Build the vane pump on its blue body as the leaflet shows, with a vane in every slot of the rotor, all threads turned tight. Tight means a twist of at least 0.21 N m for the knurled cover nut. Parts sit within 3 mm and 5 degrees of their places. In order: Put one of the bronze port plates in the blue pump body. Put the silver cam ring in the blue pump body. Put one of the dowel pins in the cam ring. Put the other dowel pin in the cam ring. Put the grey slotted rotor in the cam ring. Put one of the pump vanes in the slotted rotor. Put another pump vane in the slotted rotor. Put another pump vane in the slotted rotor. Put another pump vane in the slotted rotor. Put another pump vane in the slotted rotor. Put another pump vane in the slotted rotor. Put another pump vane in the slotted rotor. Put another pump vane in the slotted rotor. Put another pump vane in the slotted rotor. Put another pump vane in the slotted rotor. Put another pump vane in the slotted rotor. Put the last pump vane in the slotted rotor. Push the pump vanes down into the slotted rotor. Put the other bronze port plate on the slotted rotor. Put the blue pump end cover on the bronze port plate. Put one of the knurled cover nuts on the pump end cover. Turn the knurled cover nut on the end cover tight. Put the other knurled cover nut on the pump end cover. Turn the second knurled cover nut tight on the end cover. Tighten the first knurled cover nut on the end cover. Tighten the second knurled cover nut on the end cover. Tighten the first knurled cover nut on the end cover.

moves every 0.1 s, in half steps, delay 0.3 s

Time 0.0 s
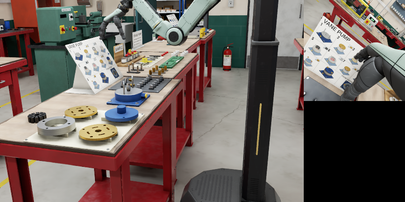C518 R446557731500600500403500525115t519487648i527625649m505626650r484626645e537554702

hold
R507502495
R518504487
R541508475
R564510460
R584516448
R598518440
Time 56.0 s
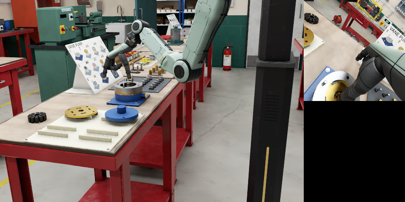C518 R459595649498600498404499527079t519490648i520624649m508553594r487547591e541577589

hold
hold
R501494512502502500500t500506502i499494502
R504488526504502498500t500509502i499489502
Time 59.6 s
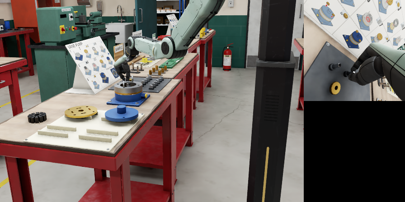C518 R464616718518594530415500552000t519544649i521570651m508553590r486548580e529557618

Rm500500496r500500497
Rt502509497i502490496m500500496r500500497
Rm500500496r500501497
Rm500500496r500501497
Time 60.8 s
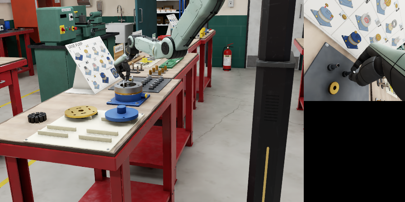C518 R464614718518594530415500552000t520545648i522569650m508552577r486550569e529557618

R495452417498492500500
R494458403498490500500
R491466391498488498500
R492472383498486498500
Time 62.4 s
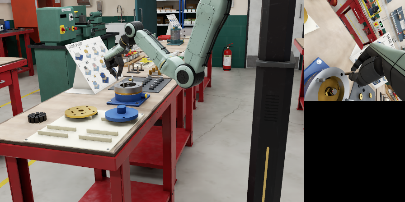C518 R459593650509594534404499529000t520545648i522569650m508554575r486551567e542580579

hold
R502502500
R504506500
R504510500498500500500
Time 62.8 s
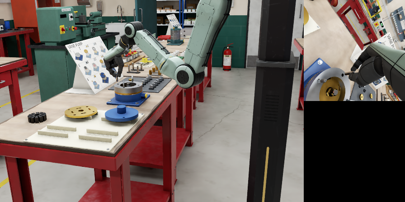C518 R459593649509594533404499529000t520545648i522569650m508554575r486551567e542580579

R504514498
R502516498
R500514500
R500510500
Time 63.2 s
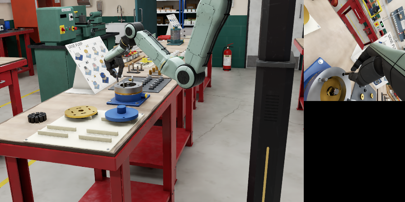C518 R460594649509594532404500529000t520545648i522569650m508554575r486552567e543580579

R500506500
hold
hold
R500504500
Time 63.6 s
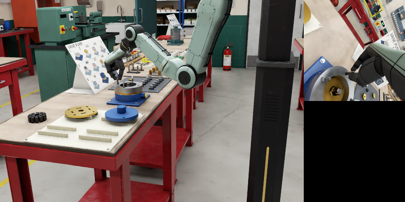C518 R460598649510594532404500529000t520545648i522569650m508554575r486552567e544581578

R500508500
R500514500
R500516500
R500514500
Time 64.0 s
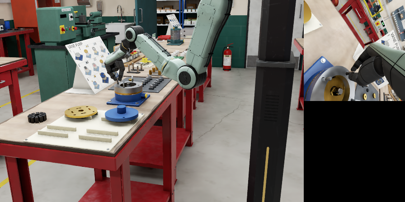C518 R460599649510594532404500529000t520545648i522569650m508554575r486552567e544581578

R500508498
R500504498
R500502500
hold
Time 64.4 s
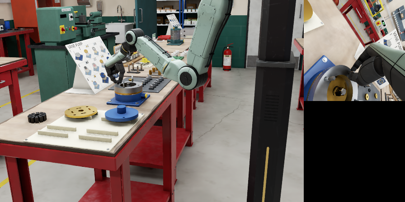C518 R460602649510594532404500529000t520545648i522569650m508554575r486552567e545581577

hold
R500502500500500498500t501505499i501495499
Rt500501500i500500501
Rt500499500i500501500
hold
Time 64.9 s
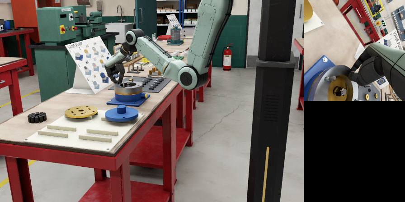C518 R460602649509594532404500529000t520545648i522569650m508554575r486552567e545581577

Rt501500499i500502499
Rt501499500
Rt500495500i499506500m500500501r500500501
Rt499490500i498511500m500500502r500498505
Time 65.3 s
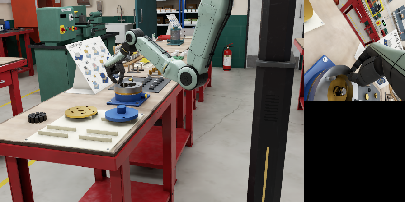C518 R460602649510594532404500529000t520543649i522570650m508554575r486552567e545581577

Rt499492500m500499508r500499506
Ri500504500m500498509r500499506
Rm500499505r500499506
Rm500500503r500498505
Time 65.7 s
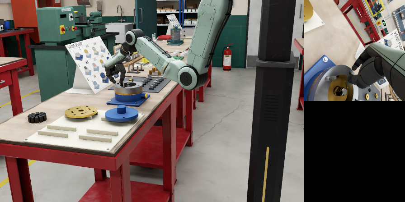C518 R460602649510594532404500529011t520536649i521578650m508554577r486551570e545581577

R500496500i500499500m500500503r500498504
R500492500
R502484504m500500503
R501476512m500500503r500500501
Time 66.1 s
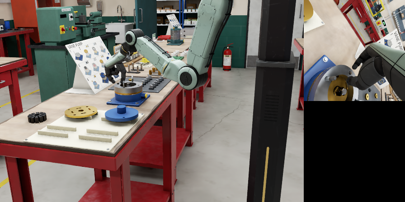C518 R460602649510594532404501529014t519533649i521580650m508553585r486549578e545581577

R500472530500504500500
R502478554500508500500
R504492579500512500500
R504506601500514500500
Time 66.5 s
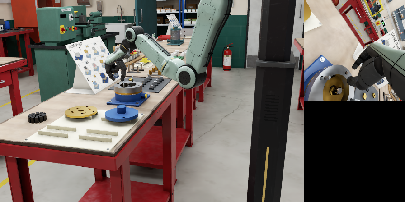C518 R460599650510594532404500529014t519533649i521579650m508552588r486548579e544581578

R505518615500516500500
R504526619502516500500
R505532615502516500500
R505534609502514500500
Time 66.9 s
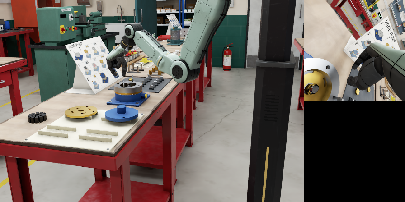C518 R461597670513594531408501538013t519533649i521579650m508552589r486548580e538577587

R502532593502512502500
R502532568504510502500
R503528542504506500500
R500520520
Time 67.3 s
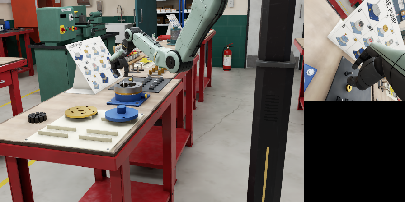C518 R462604695517594528413502549013t519533649i521579650m508552589r486548580e533570601

R500512506
hold
hold
hold
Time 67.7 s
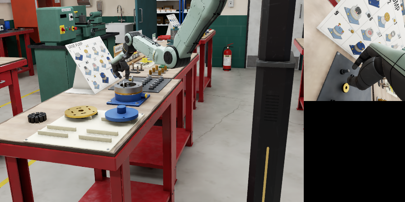C518 R462610703518594529415501552013t519533649i521579650m508552589r486548580e531566607

R496502500t500503500i500499500
R492506501500502500500t500505500i500497500
R490512503
R488516503500500502500t500504500i500497500
R492518503t500504500i500497500
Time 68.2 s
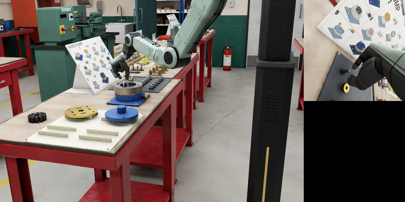C518 R462610703518594529415500552013t519533649i521579650m508552589r486548580e531566607

R496518502t500504500i500497500
R500516500t500504500i500497500
R500510500t499504500i500497500
Rt500504500i501497500
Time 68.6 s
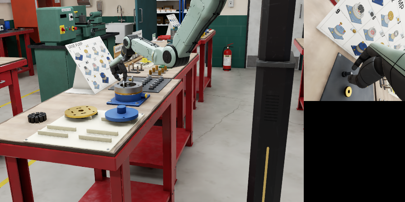C518 R459613704518594529415500553005t520539649i521576650m508552589r486548580e530565608

Rt500504500i500496500
Rt500504500
Rt500502499i500499499
Rt501505498i501496498m500500498r500500498
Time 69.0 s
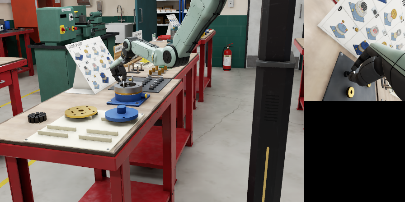C518 R459616704518594529415500552000t519544649i521572650m508552589r486548580e530565607

Rt501509496i501492497m500499496r500500496
Rt501509497i501491498
Rm500500496r500500496
Rm500500496r500500497
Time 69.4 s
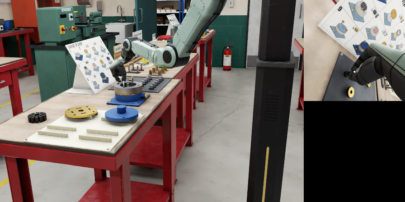C518 R459616704517594529415500552000t519546649i521571650m508552589r486548579e530565607

R500498500m500500496r500500497
R500494500m500500496r500501497
R500490500
R500486498m500500496r500501497
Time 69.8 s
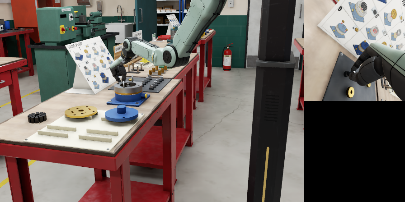C518 R459616704517594529415500552000t519546648i521570650m508552584r487548574e530565607

R503478490
R507468483m500501497r500501497
R515458465500496500500
R520452448500494500500
